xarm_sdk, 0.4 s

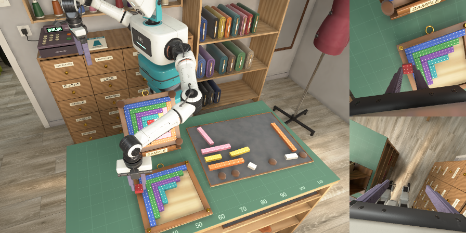R 424 -116 344, 0 0 -100, 0 -100 0, 128. L 498 553 66, 0 0 -100, -90 44 0, 34. Base. Camera 669 1069 939, -42 -61 -68, -82 57 0
right.set_servo_cartesian([424.3, -116.4, 343.5, -179.9, -0.1, -0.1])
right.set_gripper_position(850)
left.set_servo_cartesian([498.3, 553.5, 66.0, -179.8, 0.1, -116.4])
left.set_gripper_position(229)
base.move(0.0, 0.0, 0.0)

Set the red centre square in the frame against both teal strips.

right.set_servo_cartesian([424.4, -116.6, 343.5, -179.9, -0.1, -0.1])
left.set_servo_cartesian([498.3, 553.4, 66.1, -180.0, 0.0, -116.5])
left.set_gripper_position(0)
base.move(0.0, 0.0, 1.2)
